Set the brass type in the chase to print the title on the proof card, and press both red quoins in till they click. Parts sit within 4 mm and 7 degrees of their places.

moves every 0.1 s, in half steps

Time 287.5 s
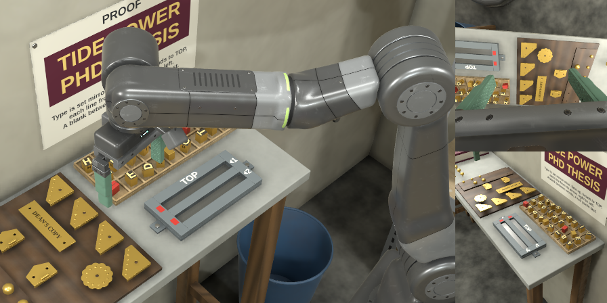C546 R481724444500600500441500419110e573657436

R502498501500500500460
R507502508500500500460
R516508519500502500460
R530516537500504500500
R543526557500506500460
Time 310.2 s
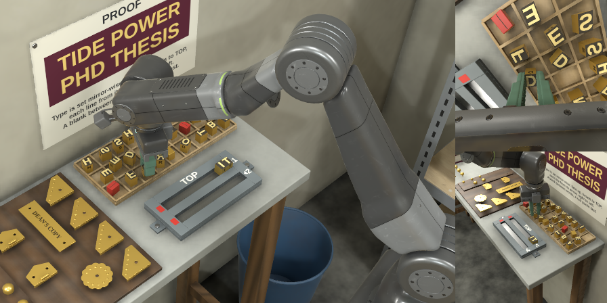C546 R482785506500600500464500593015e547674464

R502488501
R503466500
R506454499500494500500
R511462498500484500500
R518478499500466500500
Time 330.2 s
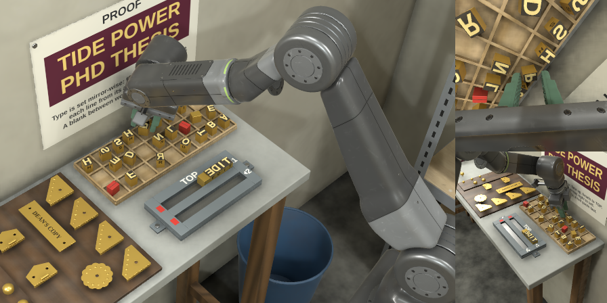C546 R478784536483596524403480514030e548677473

R503510500
hold
hold
hold
R501498498500500500470
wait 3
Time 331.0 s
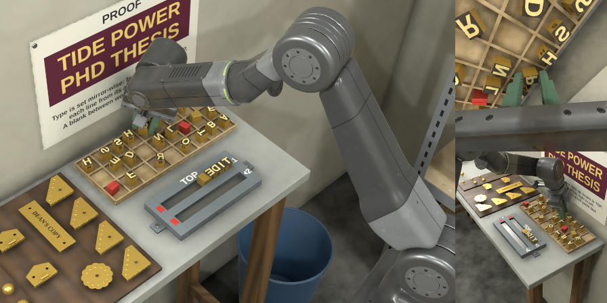C546 R478784536483596524403480514021e547677473

hold
hold
R500492500
R500472500
R505458496500494500500
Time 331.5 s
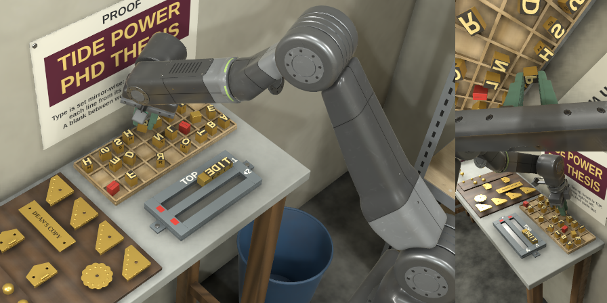C546 R478781536483596524403480513020e548676472

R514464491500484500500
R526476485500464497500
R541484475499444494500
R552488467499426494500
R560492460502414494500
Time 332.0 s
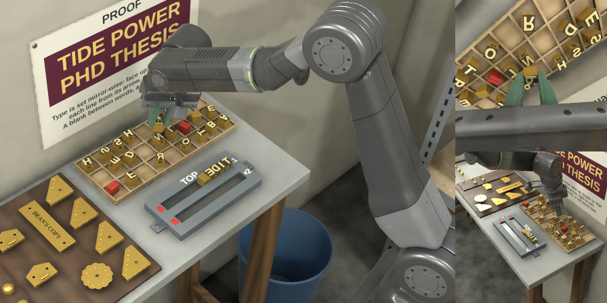C546 R488776530477596514407483467020e557669470

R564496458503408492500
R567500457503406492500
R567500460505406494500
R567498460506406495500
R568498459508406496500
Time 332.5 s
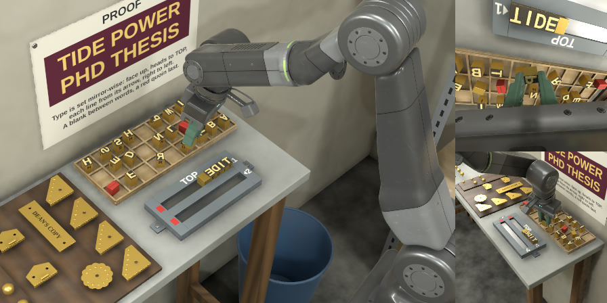C546 R505776519477597499464490407020e569662467

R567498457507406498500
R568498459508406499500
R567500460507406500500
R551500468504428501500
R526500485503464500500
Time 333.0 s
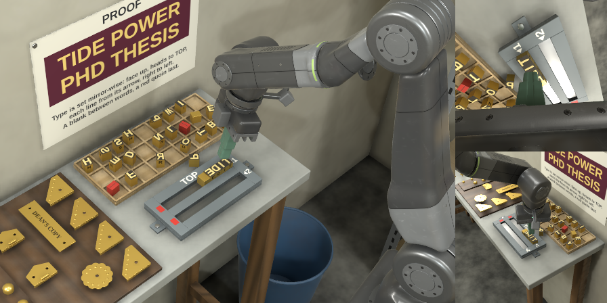C546 R520776510482598489537496407000e578658463

hold
hold
R499500502501510498528
R495500504501522498500
R488502506502542497500
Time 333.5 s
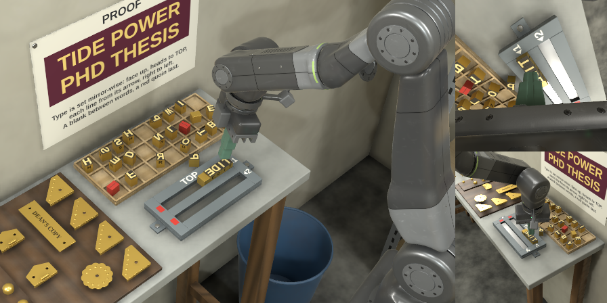C546 R520776510482598492528497404000e578658463

R483502510502558494500
R482502511502570491500
R480504513502578491500
R478504513500582493500
R478504513499584492500
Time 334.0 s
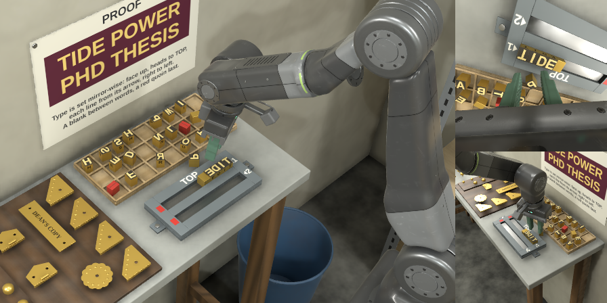C546 R514777514488599503460498408028e573659462

R479504512496584492500
R480504510496582492500
R482502511495582494500
R481502508495582494500
R481502508494576495500
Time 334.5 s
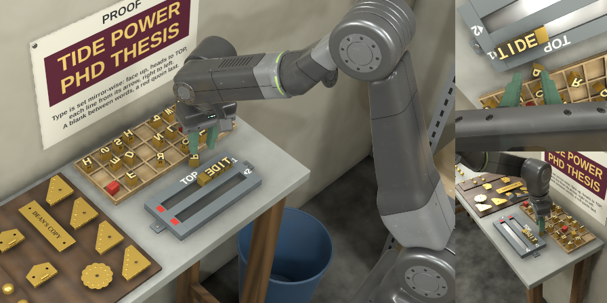C546 R508778517498600504408500461028e565663465

R482504507492566497500
R486502505494550498500
R493502502497532500500
R498500499499516502500
hold
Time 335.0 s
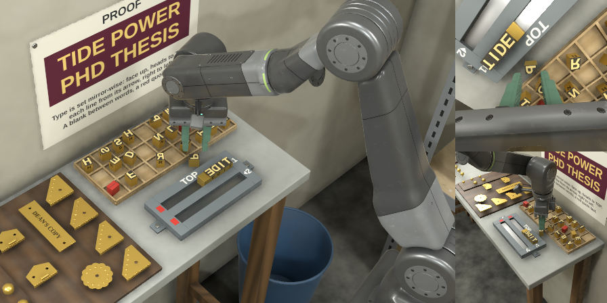C546 R506779518500600500400500493028e562666467

hold
R500516500500500500500
R500532500
R500534500
R501524498
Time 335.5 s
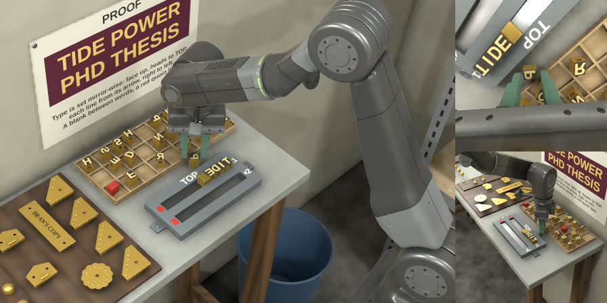C546 R505785518500600500400500493028e559668469

R503512500
hold
hold
R501498498
R501498498500502500472
hold
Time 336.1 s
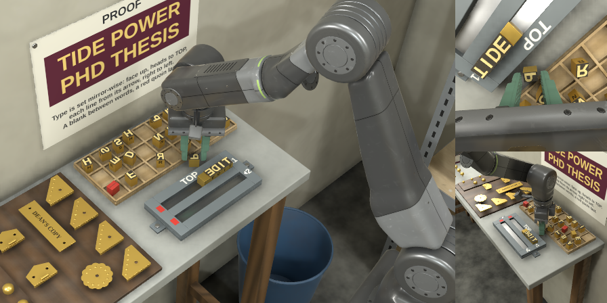C546 R505786518500600500400500494028e558669469

R501498498500500500500
hold
hold
hold
R503494500
R503470500
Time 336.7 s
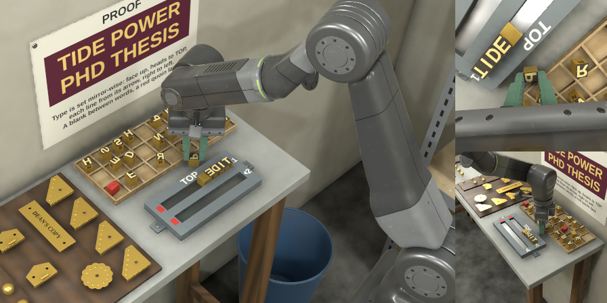C546 R505786518500600500400500494020e558668469

R501444498500498500500
R501448496500490500500
R502468491500478500500
R501482488500458500500
R502486481500438500500
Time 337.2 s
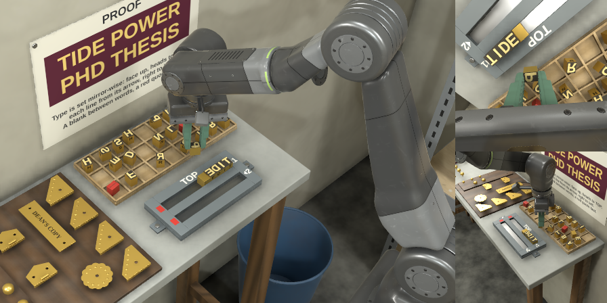C546 R505776516500600500403500477020e563665466

R504492475500426500500
R505496474500420500500
R505498474500416500500
R502498474500414500500
R502498474500414500500
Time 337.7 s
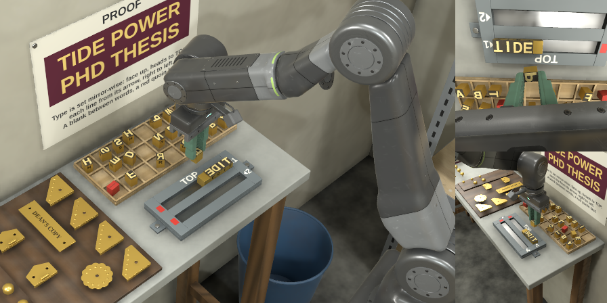C546 R506775510500600500444500417020e565663462

R503498472500414500500
R503498472500414500500
R503498472500414500500
R504498475500414500500
R504500475500416500500
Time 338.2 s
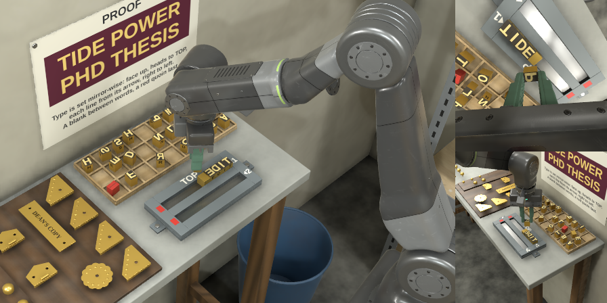C546 R506775503500600500520500402020e567661459

R504504475500422500500
R504508478500432500500
R502508484499448502500
R503506490499466502500
R504504495500484500500
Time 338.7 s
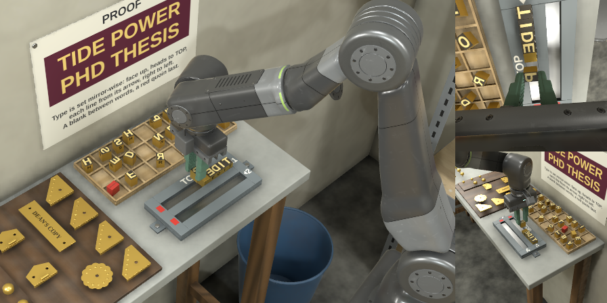C546 R506777498500600500569500427020e567661457

R502500497
hold
hold
R503512500
R503526500
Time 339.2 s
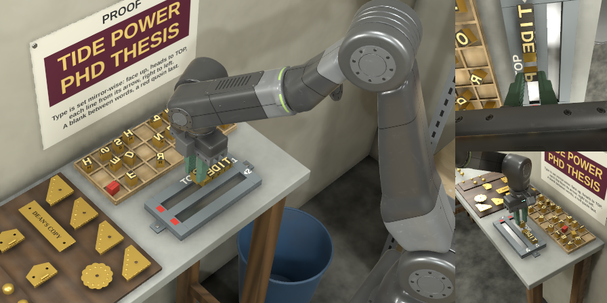C546 R507778498500600500570500429020e566661457

R503530500
R503522500
R504514501
R508508503
hold
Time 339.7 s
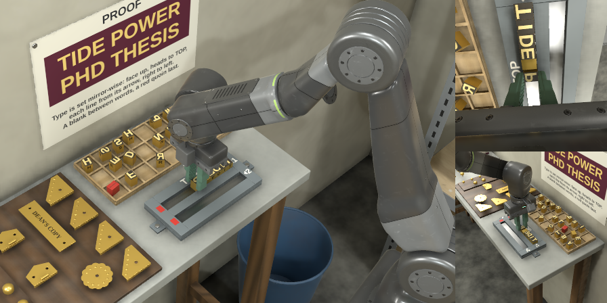C546 R507784498500600500570500429020e563663458

hold
hold
R503500500500500500510
R503500500500500500508
hold
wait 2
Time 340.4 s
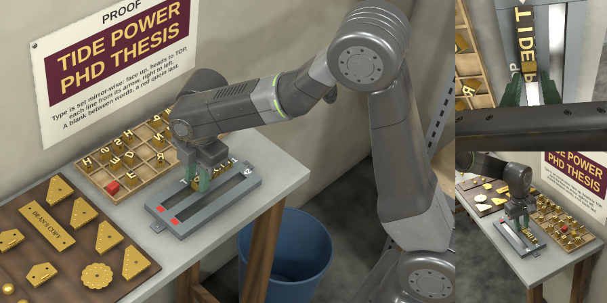C546 R507784498500600500570500429028e563663459

hold
R501488498
R501472498
R501470506500506500500
R499482514500516500500
